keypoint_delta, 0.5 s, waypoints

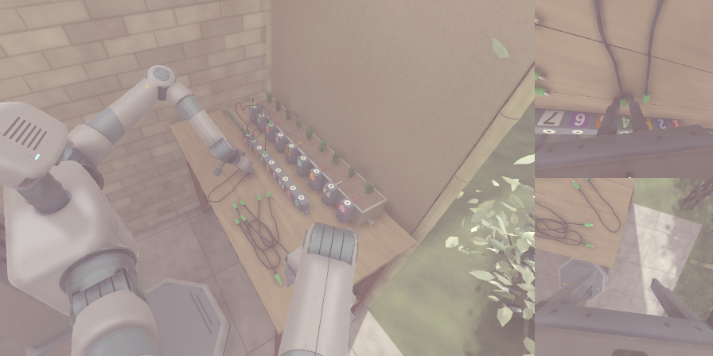R 88 625 198, 0 100 0, 59 0 -81, 128. L -93 867 870, 32 85 42, -80 0 60, 21. Base. Camera 885, -1 73 69, 100 1 0

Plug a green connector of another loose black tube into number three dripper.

R500500500 L501491500515501488482501513 B500500500
